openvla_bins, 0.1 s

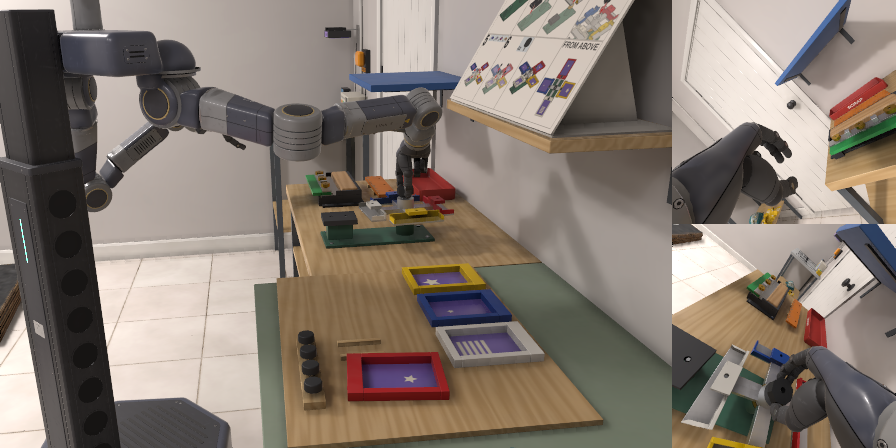R 166 -82 1555, 2 95 31, -5 -31 95, 31, tips 14 24 124, 23 70 125, 6 69 125, -10 43 56, -22 42 51. L -266 -249 1960, 52 60 61, -68 72 -13, 27, tips 15 -26 124, 24 -68 125, 6 -68 125, -10 -40 66, -22 -39 60. Base. Camera 517, -2 -95 -31

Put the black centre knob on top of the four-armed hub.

128 127 128 129 160 139 44 129 128 128 128 128 128 128 128 128 128 128 128 128 128 128 128 128 128 128 128 128 71 128 128 128 128 128 128 128 128 128 128 128 128 128 128 128 128 128 128
